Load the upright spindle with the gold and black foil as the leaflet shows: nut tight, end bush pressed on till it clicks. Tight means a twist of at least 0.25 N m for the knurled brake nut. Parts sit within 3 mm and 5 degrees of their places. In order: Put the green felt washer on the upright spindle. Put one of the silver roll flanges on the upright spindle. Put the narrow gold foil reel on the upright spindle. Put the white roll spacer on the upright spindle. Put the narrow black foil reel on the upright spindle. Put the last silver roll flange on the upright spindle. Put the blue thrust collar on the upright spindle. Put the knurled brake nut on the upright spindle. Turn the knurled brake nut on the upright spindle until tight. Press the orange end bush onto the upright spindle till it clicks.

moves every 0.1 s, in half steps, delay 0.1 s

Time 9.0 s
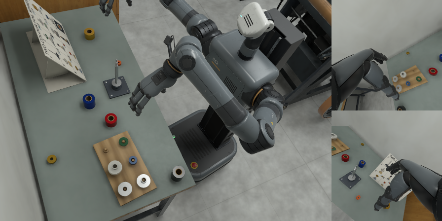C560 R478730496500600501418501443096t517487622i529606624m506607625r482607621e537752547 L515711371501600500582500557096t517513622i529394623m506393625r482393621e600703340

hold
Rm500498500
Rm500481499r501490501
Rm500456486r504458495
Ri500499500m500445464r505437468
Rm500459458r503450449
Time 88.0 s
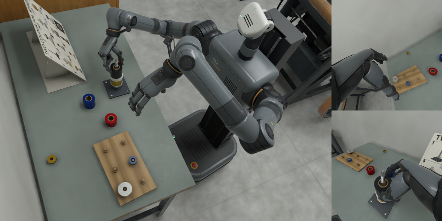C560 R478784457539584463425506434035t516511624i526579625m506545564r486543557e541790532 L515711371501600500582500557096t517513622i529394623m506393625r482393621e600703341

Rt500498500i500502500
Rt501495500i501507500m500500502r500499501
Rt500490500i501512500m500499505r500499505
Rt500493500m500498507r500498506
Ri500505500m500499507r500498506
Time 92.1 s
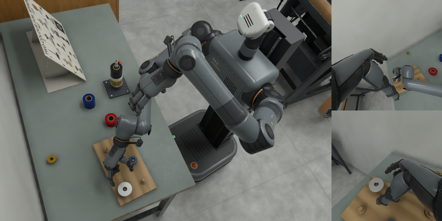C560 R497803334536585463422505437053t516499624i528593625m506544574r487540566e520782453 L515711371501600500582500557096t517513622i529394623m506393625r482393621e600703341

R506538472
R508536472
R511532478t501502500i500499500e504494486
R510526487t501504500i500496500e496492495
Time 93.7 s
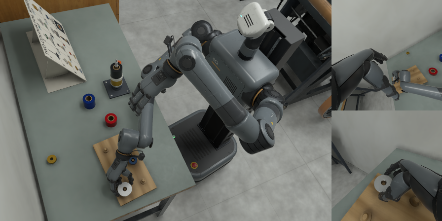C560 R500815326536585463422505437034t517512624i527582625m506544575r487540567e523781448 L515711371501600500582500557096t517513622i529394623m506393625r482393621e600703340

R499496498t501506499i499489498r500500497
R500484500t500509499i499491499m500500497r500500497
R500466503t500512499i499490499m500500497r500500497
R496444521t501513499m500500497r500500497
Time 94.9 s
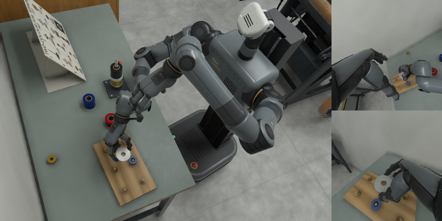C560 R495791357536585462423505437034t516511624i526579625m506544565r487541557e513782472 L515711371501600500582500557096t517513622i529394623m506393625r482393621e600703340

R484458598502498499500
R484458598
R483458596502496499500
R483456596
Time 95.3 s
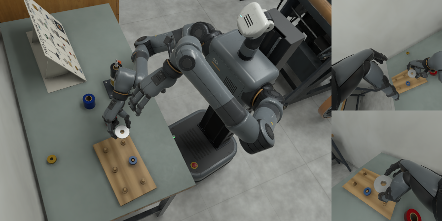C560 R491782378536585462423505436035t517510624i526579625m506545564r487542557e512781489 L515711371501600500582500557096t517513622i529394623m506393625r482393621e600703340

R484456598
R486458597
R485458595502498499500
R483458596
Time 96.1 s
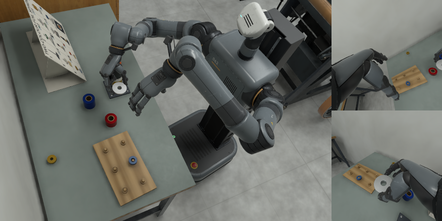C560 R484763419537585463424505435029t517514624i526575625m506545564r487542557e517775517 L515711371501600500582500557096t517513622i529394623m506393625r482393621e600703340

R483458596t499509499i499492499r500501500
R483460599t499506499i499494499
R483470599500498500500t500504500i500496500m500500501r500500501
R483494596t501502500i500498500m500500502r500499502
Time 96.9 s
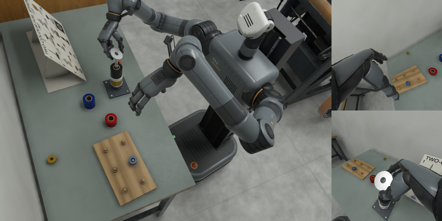C560 R478758456538585463426505433025t517517624i526573625m506544568r487541561e529778530 L515711372501600500582500557096t517513622i529394623m506393625r482393621e600703340

Ri500499500m500500503r500499503
hold
Rm500500502
R501500502r500500501
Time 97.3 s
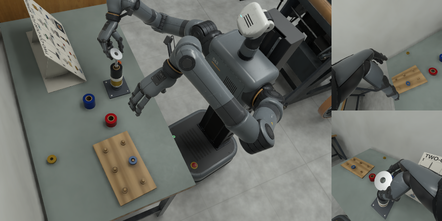C560 R478760457539585464426505433026t517516624i526573625m506544571r487540564e530779531 L515711371501600500582500557096t517513622i529394623m506393625r482393621e600703340

R504510502
R508520504m500500501r500500501
R509524505i500500499
R509524505
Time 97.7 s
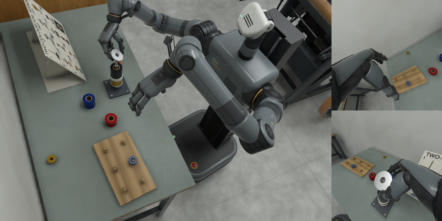C560 R479763458539585464426505433026t517516624i526573625m506544573r487540565e532781531 L515711371501600500582500557096t517513622i529394623m506393625r482393621e600703340

R505522503500500497500
R501520502501500494500i500499500
R497518500501500492500
R499516498t499500500i500502501
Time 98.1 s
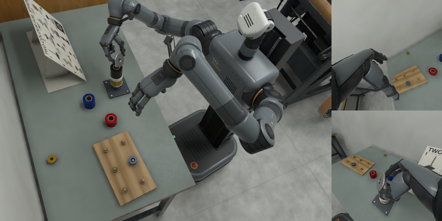C560 R480768458541584464426507433025t518516624i526573625m506544573r487540565e535783532 L515711371501600500582500557096t517513622i529394623m506393625r482393621e600703340

R500508500500500497500m500500502r500500502
R500498500500500500500i500503500
R500496500
hold
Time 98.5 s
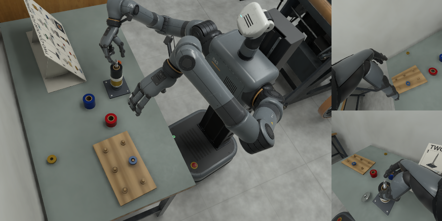C560 R480769458542583464426509433027t517516624i526576625m506544575r487540567e535784532 L515711371501600500582500557096t517513622i529394623m506393625r482393621e600703340

hold
hold
hold
hold
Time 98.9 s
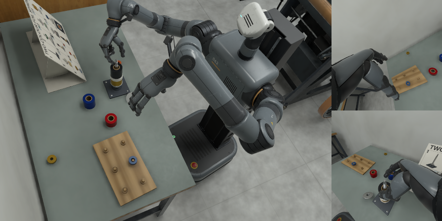C560 R480769458542583464426509433027t517516624i526576625m506544575r487540567e535783532 L515711371501600500582500557096t517513622i529394623m506393625r482393621e600703340

R502496499506510501500
R502494499514520501500
R504492499520526502500
R504490499521528504500
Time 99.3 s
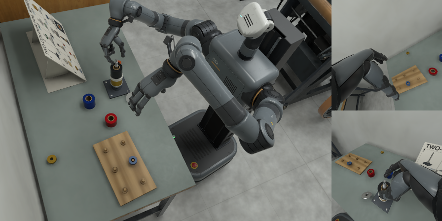C560 R480768458539585465421512439027t517516624i526576625m506544575r487540567e535782533 L515711371501600500582500557096t517513622i529394623m506393625r482393621e600703340

R502490499521530504500
R500490497523532502500
R503490497523532502500
R503490497523530502500
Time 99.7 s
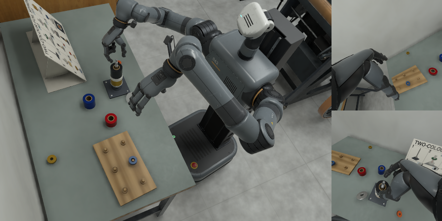C560 R480766458530592473409519464027t517516624i526576625m506544575r487540567e533775536 L515711371501600500582500557096t517513622i529394623m506393625r482393621e600703341

R502490499523530502500e486430521
R502490499523530502500e488416523
R502492499521530504500e490412516
R503492497521530504500e491400508
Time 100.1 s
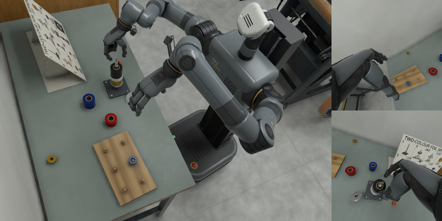C560 R480764458523596483403521489027t517516624i526576625m506544575r487540567e529760540 L515711371501600500582500557096t517513622i529394623m506393625r482393621e600703341

R502492496523530502500e490396500
R502492496523530502500e491398492
R500492497520528502500e493408485
R500494500517524502500e494426479
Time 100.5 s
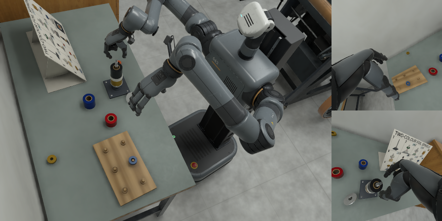C560 R480762458518598494403518514027t517516624i526576625m506544575r487540567e527739540 L515711371501600500582500557096t517513622i529394623m506393625r482393621e600703340

R497490503515524503500e480468475
R500492503518528503500
R500492497520528502500e452516457
R501494494517522502500e468490464
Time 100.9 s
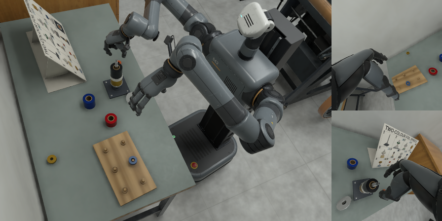C560 R480761458516599504407514535027t517516624i526576625m506544575r487540567e523731534 L515711371501600499582500557096t517513622i529394623m506393625r482393621e600703341

R501496494514516501500e488462479
R502496499511514501500e498448481
R503494500508514501500e500450482
R506496492508514501500e499448477
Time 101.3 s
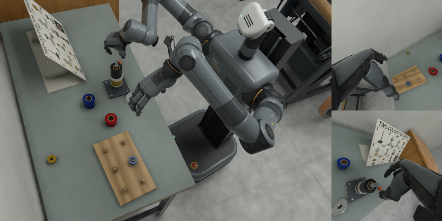C560 R480760457516598512413508548027t517516624i526576625m506544575r487540567e518725528 L515711371501600500582500557096t517513622i529394623m506393625r482393621e600703340

R511496488508512501500e500448474
R513494484508510501500e500448472
R517492483507512499500t500499500i500501500e500450469
R536490465506508501500t500493500i500507500e494456461
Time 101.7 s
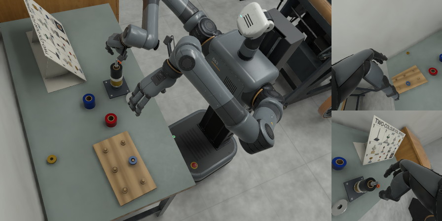C560 R482758455516597516417504556027t517516624i526576625m506544575r487540567e518714523 L515711371501600500582500557096t517513622i529394623m506393625r482393621e600703341

R557492443t500488500i501512500e488458448
R563522435t500485500i501515500e489458442
R557556443e492462442
R538584461e488482450
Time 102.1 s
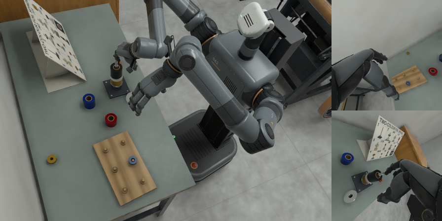C560 R494761444516597518418503558047t516503624i528590625m506544575r487540567e517704513 L515711371501600500582500557096t517513622i529394623m506393625r482393621e600703341

R524600478499502498500e480504460
R515608487e474520462
R514608486e473526460
R514604486
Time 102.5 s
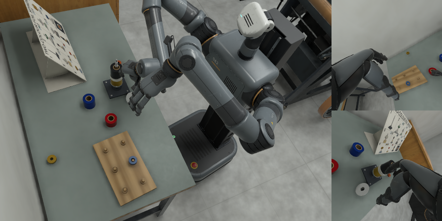C560 R499782439517597518419503558052t516500624i528593625m506544575r487540567e513704502 L515711371501600499582500557096t517513622i529394623m506393625r482393621e600703340

R514598486
R511574488
R508546494
R503522497
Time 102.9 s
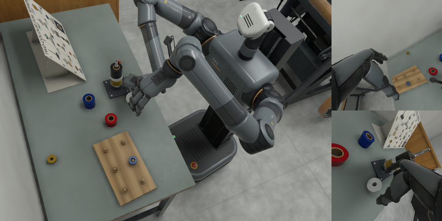C560 R501801436517597518419503558052t516500624i528593625m506544575r487540567e507710493 L515711371501600500582500557096t517513622i529394623m506393625r482393621e600703341

hold
hold
hold
R497512505
R492528509
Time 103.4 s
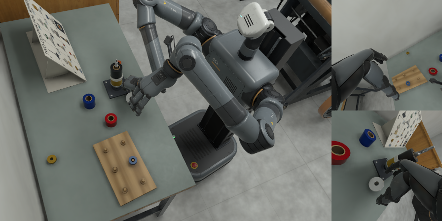C560 R502803435516597517419503558052t516500624i528593625m506544575r487540567e506712492 L515711371501600500582500557096t517513622i529394623m506393625r482393621e600703341

R489540512
R490542510e493514495
R495538509e495510494
R499530508t501502500i500497500
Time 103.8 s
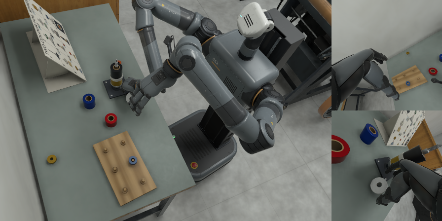C560 R500810437517597518419503558052t516500624i528593625m506544575r487540567e505715492 L515711371501600500582500557096t517513622i529394623m506393625r482393621e600703341

R502524506t500504500i499495500
R504520505t500504500
Rt500503500i500496500m500500499r500500499
R503504500t500501500i500499500m500501500r500500499
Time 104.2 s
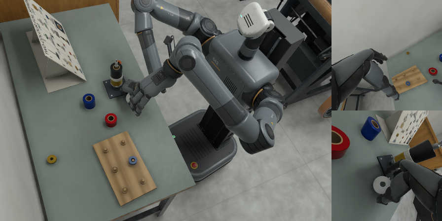C560 R500815439516597518419503558047t517502624i527589625m506544575r487540567e504717491 L515711371501600500582500557096t517513622i529394623m506393625r482393621e600703340

Ri500501500m500501500r500499500
Rm500500501r500500501
hold
R500500500503506503500
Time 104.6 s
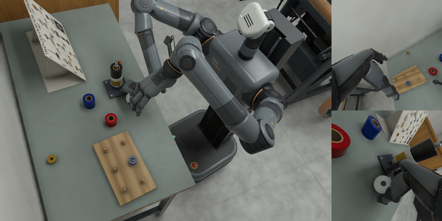C560 R500816439516597517419503558046t517504624i527588625m506544575r487540567e504717491 L515711371501600500582500557096t517513622i529394623m506393625r482393621e600703340

R501500502506512508500
R501502502508516509500i500501500
R502502499508514509500i500501500
hold
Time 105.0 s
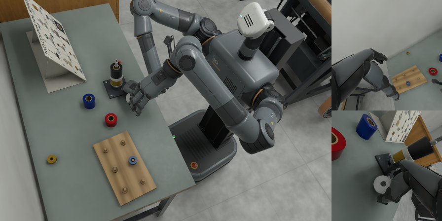C560 R500817439513597520424497565046t517504624i527589625m506544575r487540567e504718487 L515711371501600500582500557096t517513622i529394623m506393625r482393621e600703340

R500500500501502502500
hold
hold
Rt500501500i500497500
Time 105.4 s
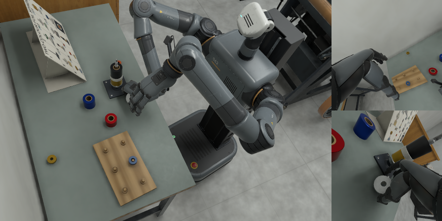C560 R500817439512597521425495566046t517504624i527589625m506544575r487540567e503719485 L515711371501600500582500557096t517513622i529394623m506393625r482393621e600703340

Rt500507500i499492500
Rt500510500i499488500
Rt500510500i500495500
Rt500503500
Rt501500500i500496500m500500499r500500499
